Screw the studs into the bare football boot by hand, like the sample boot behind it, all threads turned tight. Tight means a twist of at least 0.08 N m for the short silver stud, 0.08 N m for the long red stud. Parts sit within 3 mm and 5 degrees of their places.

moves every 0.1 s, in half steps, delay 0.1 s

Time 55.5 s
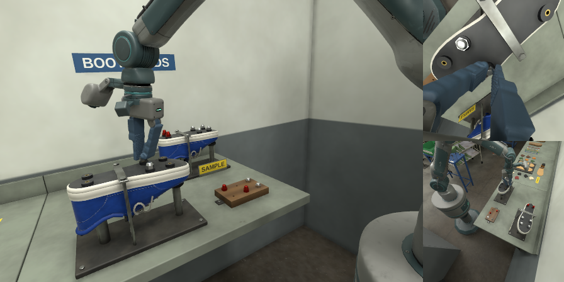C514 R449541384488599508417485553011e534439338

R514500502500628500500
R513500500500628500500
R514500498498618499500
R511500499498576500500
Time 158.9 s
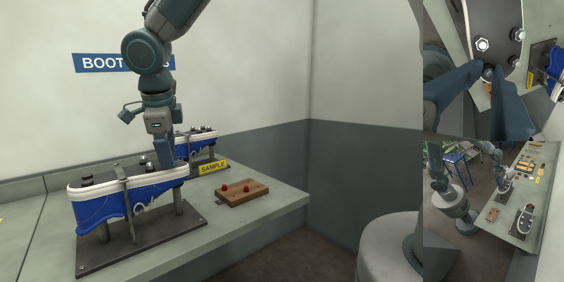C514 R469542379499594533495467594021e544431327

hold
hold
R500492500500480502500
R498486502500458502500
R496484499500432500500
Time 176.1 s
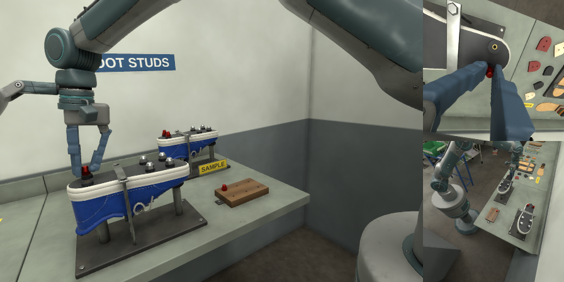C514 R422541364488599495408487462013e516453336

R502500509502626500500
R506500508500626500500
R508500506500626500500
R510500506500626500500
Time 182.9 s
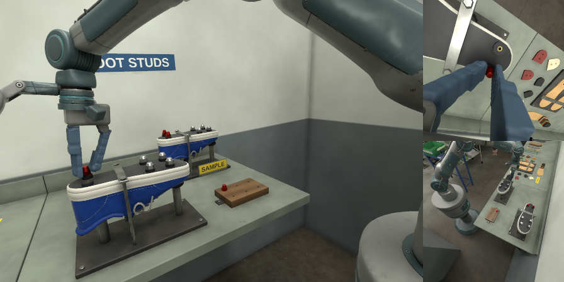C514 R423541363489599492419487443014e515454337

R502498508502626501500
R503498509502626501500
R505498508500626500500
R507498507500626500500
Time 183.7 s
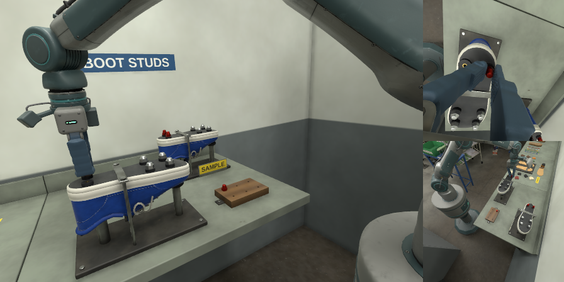C514 R423541367495599513462486591014e515452332

R511498499500576500507
R506498499500530500500
hold
hold
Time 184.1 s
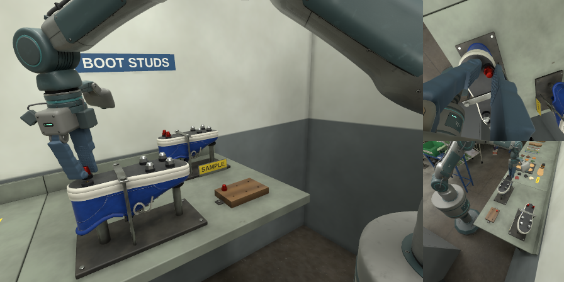C514 R425542367501599514507486599021e513455332

hold
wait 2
R502490500500480500500
R498484502500456500500
R496480500500420500500
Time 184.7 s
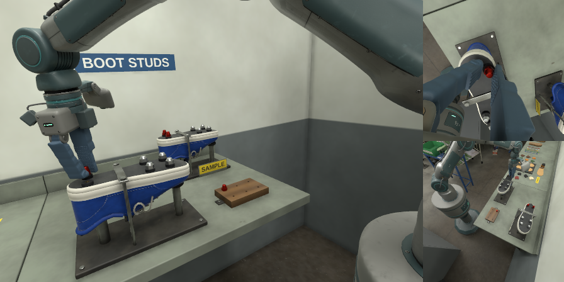C514 R424541367501599514503486599021e513455332

R494486497500392500500
R493492494500376500500
R492494494499374502500
R496496492499374502500
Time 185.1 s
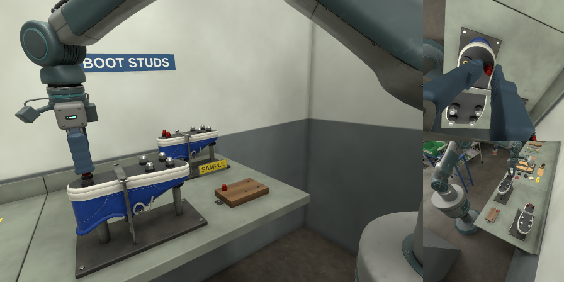C514 R423539367492599512439486578021e516452332

R498496491498376501500
R501498488498374501500
R503498487498374500500
R506498488498374500500
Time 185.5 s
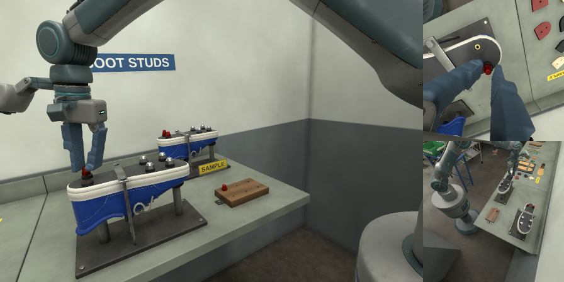C514 R422539365487599501401487501021e517451334

R509496490498374500500
R511496492500374500500
R512496492500374500500
R513498494499376498500
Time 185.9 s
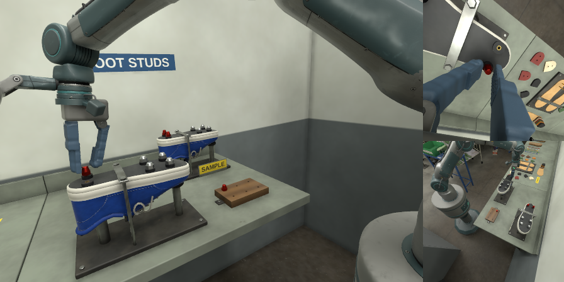C514 R423539363492599490437487424021e515454337

R514498498497376499500
R516498500498374498500
R516496502500374500500
R514498503500374500500
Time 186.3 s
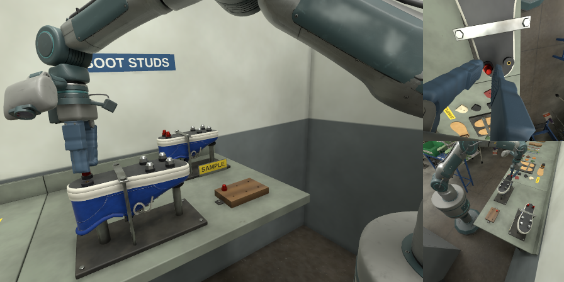C514 R425539362503599487520487403021e511460338

R513498506500376500500
R511498509501376498500
R509496511500374500500
R505500511500374500500
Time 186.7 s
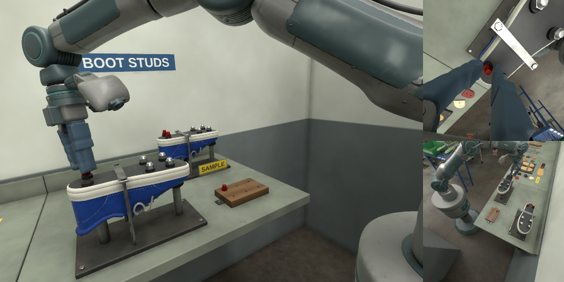C514 R427539364512599494588486454021e508463337

R505504511500380500500
R502508506502406500500
R499508504502436500500
R501506503502468501500
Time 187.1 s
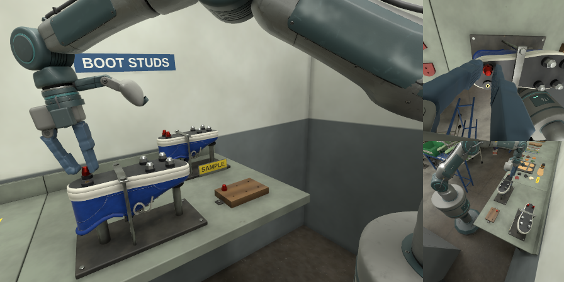C514 R427540366514599504594486532021e508462335

hold
hold
R503498499500500500500
hold
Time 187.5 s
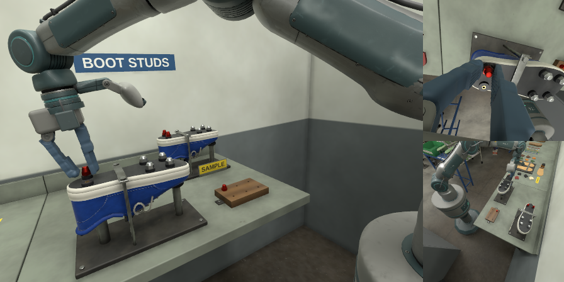C514 R427541366513599507588486545021e508461334

hold
R503496499500500500489
hold
hold
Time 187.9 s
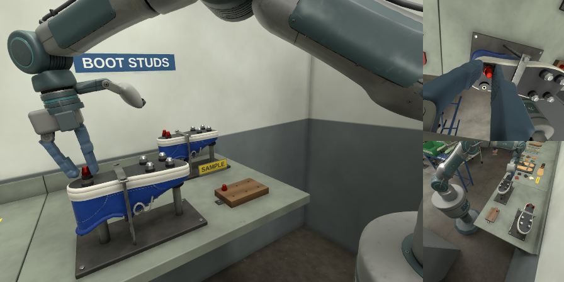C514 R427541366513599507588485546021e508462334

hold
R504496500500510500500
R505496496500550500496
R504498493502596501505
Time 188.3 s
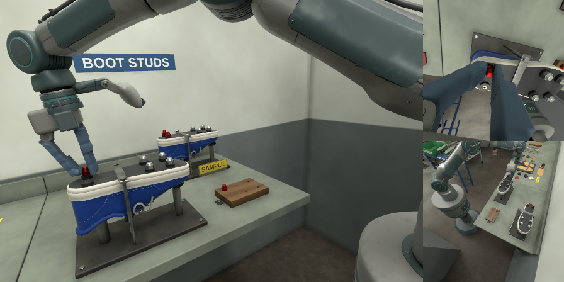C514 R426541366513599507589485544014e508462334

R502498490502620501500
R502498490500626500500
R499498490498626500500
R498498492500626500500
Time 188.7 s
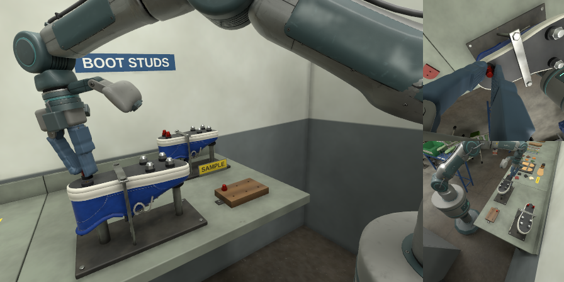C514 R426541364514599497594486470013e507464336

R496498493500624500500
R495498494501624501500
R494498495502626501500
R494498498500626500500
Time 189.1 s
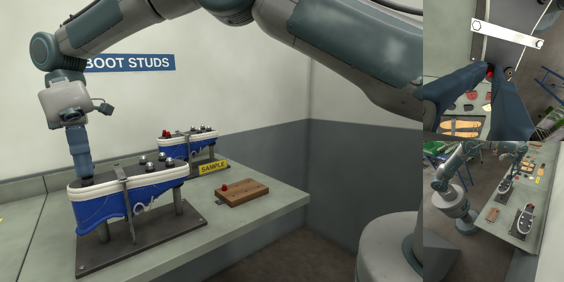C514 R425541363506599488537487408013e509462338

R494498501500626502500
R494498502500626502500
R495498504501626502500
R496498505500624500500
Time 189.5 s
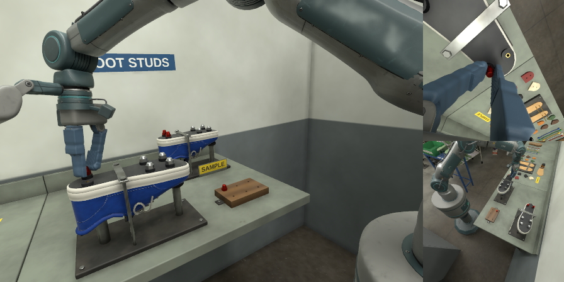C514 R423542363494599489451487414013e514456337

R498498507500624500500
R500498507500626500500
R501498507502626501500
R505498507502626500500
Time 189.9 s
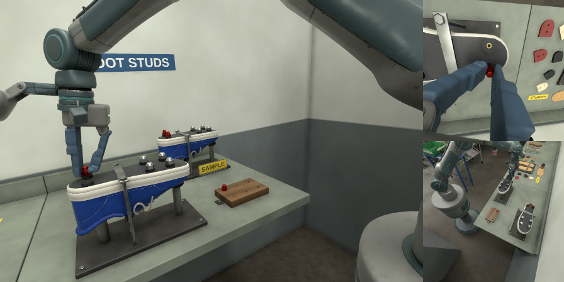C514 R422542364487599498402487484013e516452335

R506498506502626500500
R508498506502626499500
R509498504500624500500
R510498502500616500510
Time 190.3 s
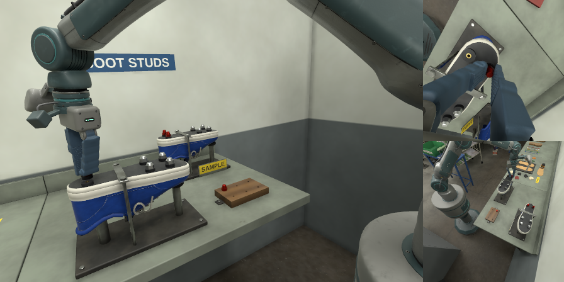C514 R423542366491599510427487567013e516452332

R507498500502576501507
hold
R505498497501504498500
hold
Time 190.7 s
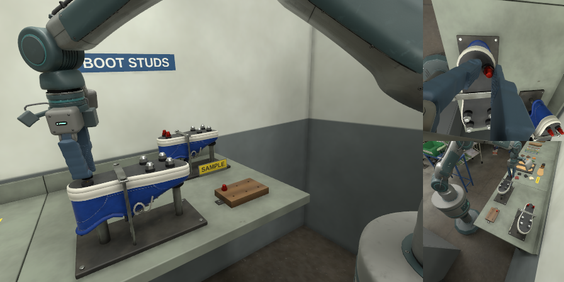C514 R424541367496599514473485595023e514453332

hold
hold
hold
R500492500500480500500
R498486499500456500500
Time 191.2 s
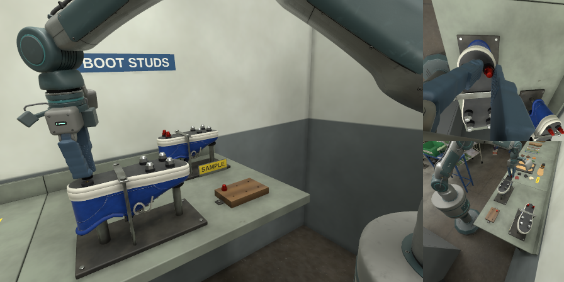C514 R424541367497599514473486595020e514454332

R494482498500420500500
R495486496500392500500
R496492492499378502500
R499494490499374501500
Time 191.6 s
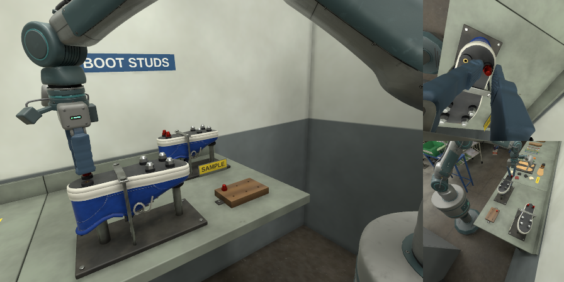C514 R422539366491599511430486570020e516452332

R500496488498374501500
R501498489498374501500
R503498490498374500500
R507498489498374500500
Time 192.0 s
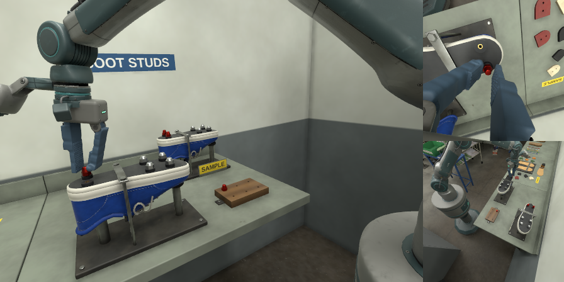C514 R422539364487599500401487490020e517451334

R510496489498376499500
R511496490500376500500
R513498493500374500500
R514498496497374499500
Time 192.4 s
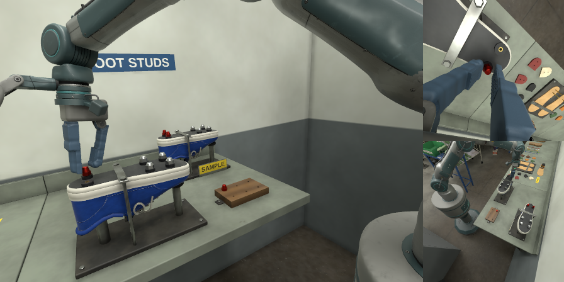C514 R423539362493599490445487417020e514455337

R516498498497374499500
R514498502500376500500
R516496504500376500500
R513496505501376498500
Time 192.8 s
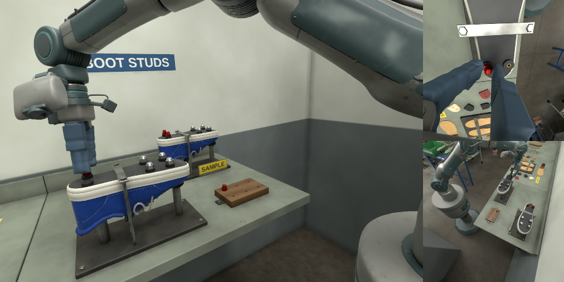C514 R425539362504599487530487406020e511460338

R512498507501374498500
R509498508500374500500
R508496512500374500500
R507498512500376500500
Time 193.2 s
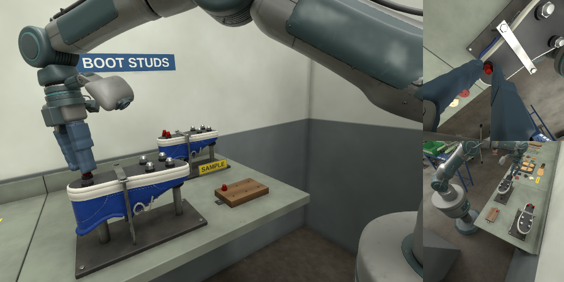C514 R427539364513599495592486464020e508463337

R503500510502376500500
R499502510502380500500
R498506506502404501500
R500512504500436500500
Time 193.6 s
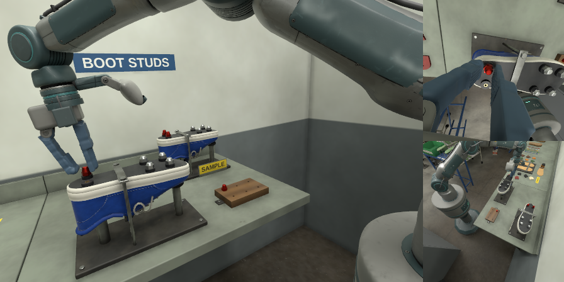C514 R427540366512599507587486548020e508461334

R502508501500468500500
hold
hold
hold
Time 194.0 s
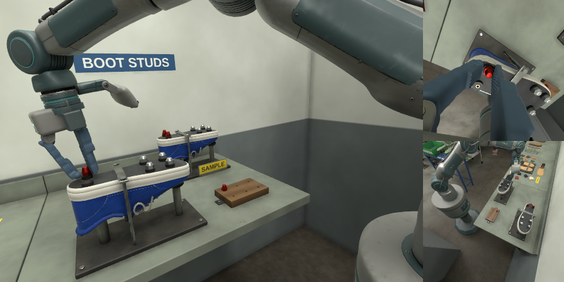C514 R426542367510599510568486572020e509460333

hold
hold
R501496499
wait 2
R503496497500500500489
hold
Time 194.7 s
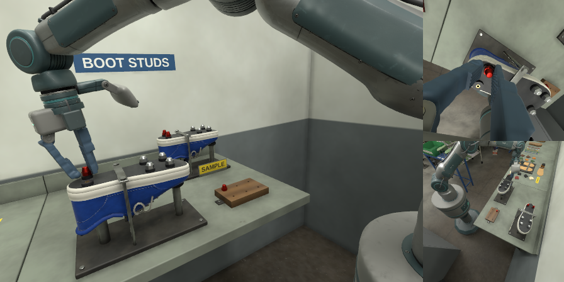C514 R426542366510599510569485571020e509460333

hold
hold
R504496499501508501500
R504496496501550501500
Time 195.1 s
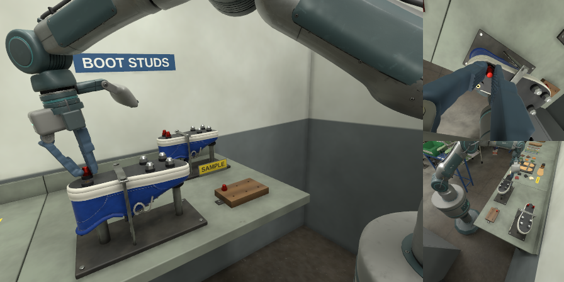C514 R426541366510599510569485571013e509460333

R506496492500594500500
R506496490500620500500
R504496489500626500500
R501496488500626500500
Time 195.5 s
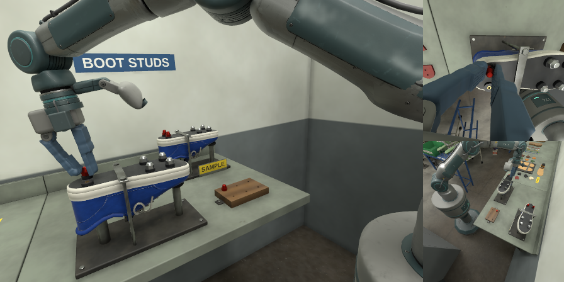C514 R427541365514599503598485514013e507463334

R501496488500626502500
R498496490500626502500
R496496491498626501500
R495496493498626501500
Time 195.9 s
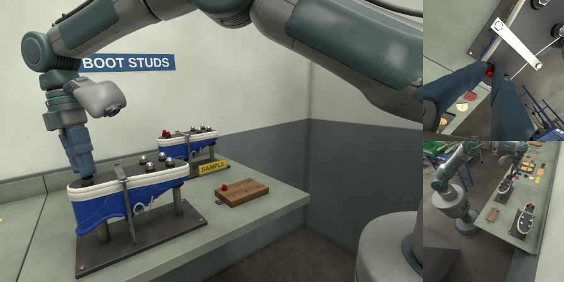C514 R426541363511599492572487432013e508463337

R494498495499626501500
R493498496500624500500
R494498498500624500500
R494498500500626500500
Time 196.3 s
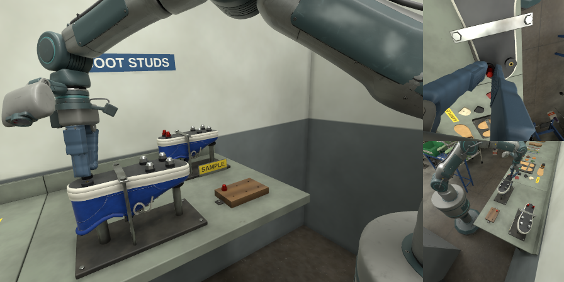C514 R424542363500599487493487401013e511460338

R494498501500626502500
R497498503501626502500
R498498504501626502500
R500498506500626500500
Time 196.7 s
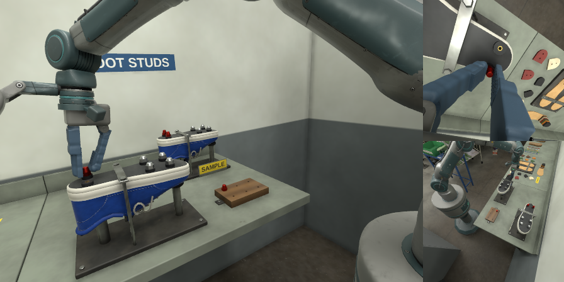C514 R422542364489599493418487444013e515454337

R502498505500624500500
R503498505500624500500
R506498506500626500500
R507498505500626500500
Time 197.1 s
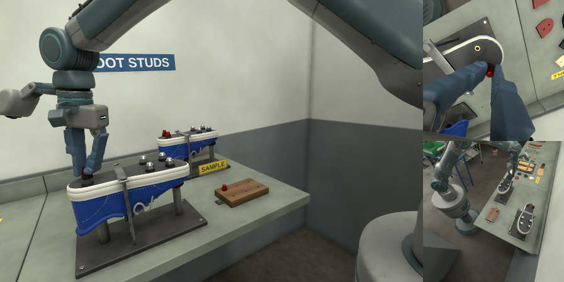C514 R422542365487599504405487528013e517451334

R508498503502626499500
R509498503502626499500
R510498501500618500510
R507498500500576500507
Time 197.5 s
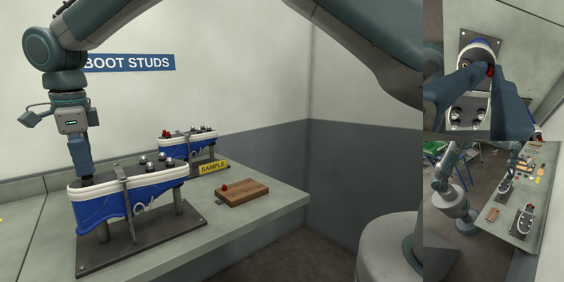C514 R424542367495599513462486592013e515453332

R503498497500530500500
R503498496
hold
hold
R500492498500480500500
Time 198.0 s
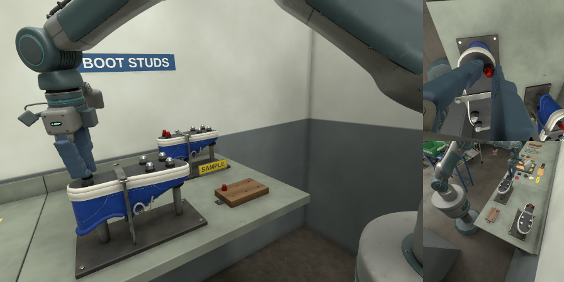C514 R424541367498599514485486598020e513454332

R498486500500456500500
R497484497500420500500
R495486496500392500500
R496490494500380500500
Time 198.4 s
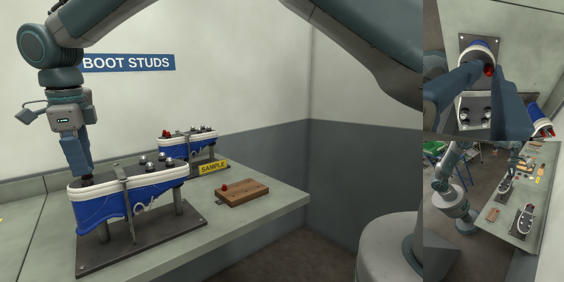C514 R423540367495599513457486589020e515453332

R496494492499378502500
R498498491498378501500
R500498491498378501500
R503496489498376500500
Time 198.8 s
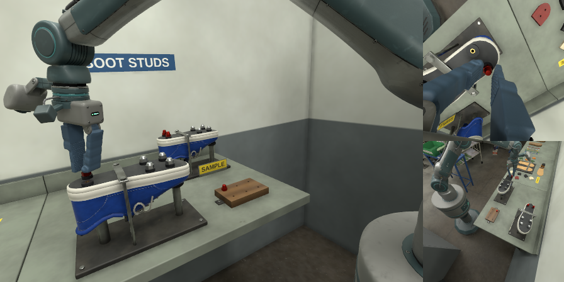C514 R422539365487599504404487526020e517451333

R506496488498376500500
R508498489498378500500
R509498491498378499500
R510496493500378500500
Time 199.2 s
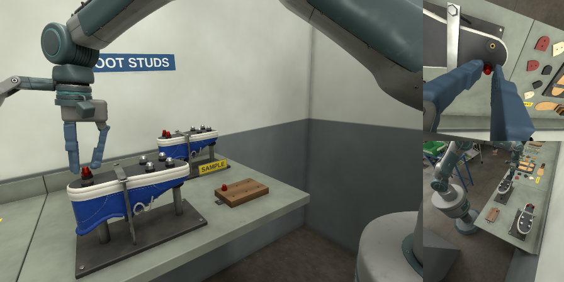C514 R422539363489599493419487443020e516453336

R513498494498378501500
R516496496498378501500
R516498499499378498500
R514496501500376498500
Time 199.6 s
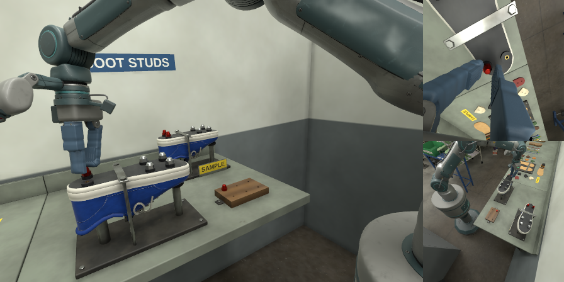C514 R424539362499599487491487401020e512458338

R514500502500376498500
R512502507500378500500
R512504508500384500500
R508508506499408499500
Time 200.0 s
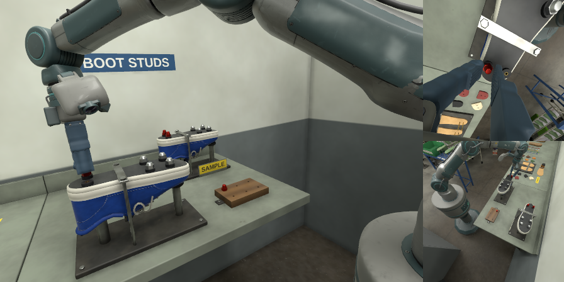C514 R426540363510599491570487430020e509462337

R503510505500436500500
R503508503502468499500
R503502501502488499500
hold
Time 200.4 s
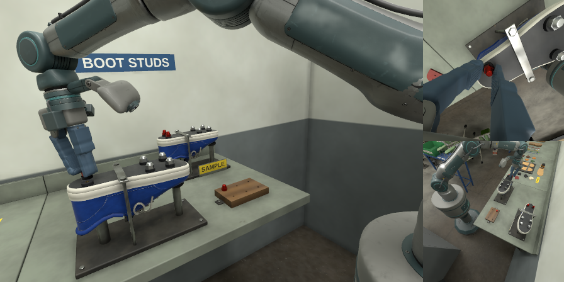C514 R427541364514599496595486472020e507464336

hold
R502496501500480502500
R505496503500460502500
R505496503500468500500
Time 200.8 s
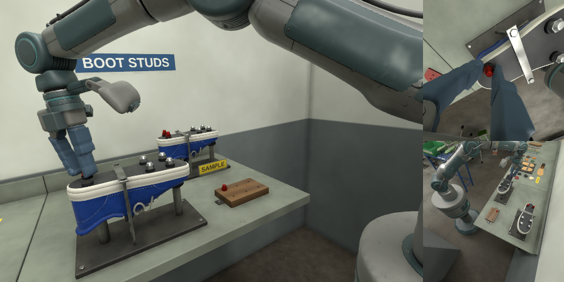C514 R427542364514599497596486477020e507464336

R504498502500488500500
hold
hold
R504496500500500500487
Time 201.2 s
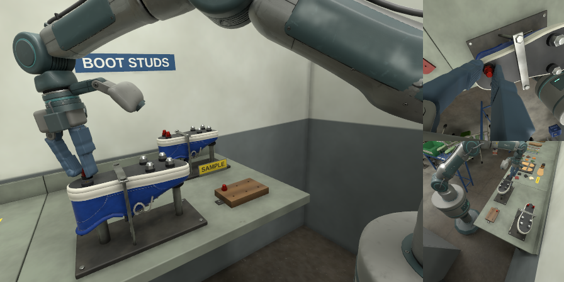C514 R427542364514599499599486491020e507464336

hold
hold
hold
hold
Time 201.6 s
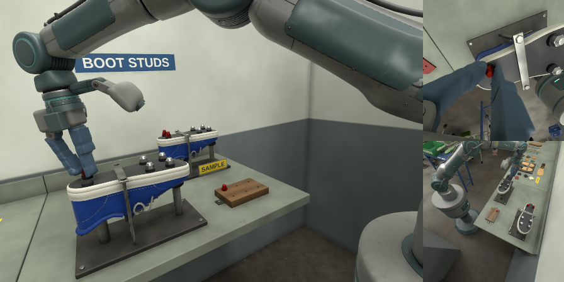C514 R427542364514599499599486491013e507464336

hold
R504496500500508500500
R502496496500548500500
R500496494500592500500
R499496492500614500500
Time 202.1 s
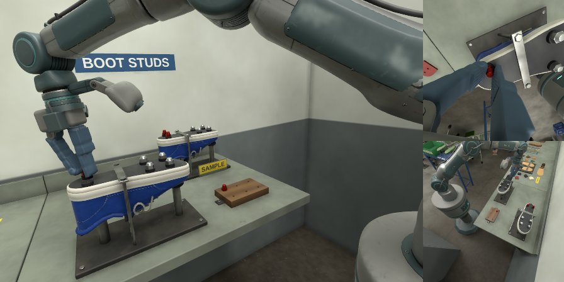C514 R426542364514599498597486479013e507464336

R497496493501618502500
R497496495501620502500
R496498496500620500500
R495498497500620500500
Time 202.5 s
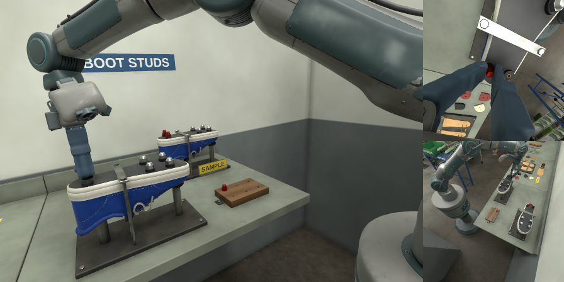C514 R425542363507599489550487414013e509462338

R496498499500620500500
R496498501500620502500
R496498502500620500500
R497498503500620500500
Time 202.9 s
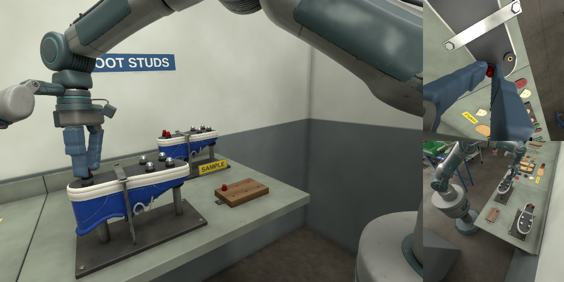C514 R423542363496599487468487406013e513457338

R497498504500620500500
R500498506501620501500
R501498506502620501500
R502498505503620499500
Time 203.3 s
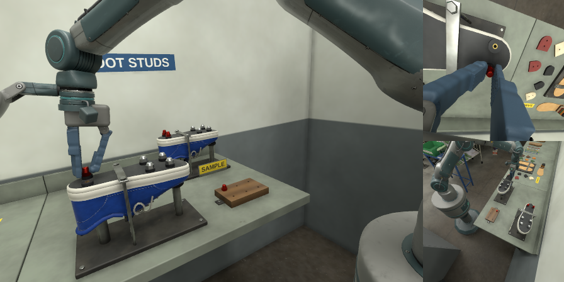C514 R422542364488599495408487462013e516453336

R505498505500620498500
R506498504500620500500
R507498503500616500500
R507498501500600500500
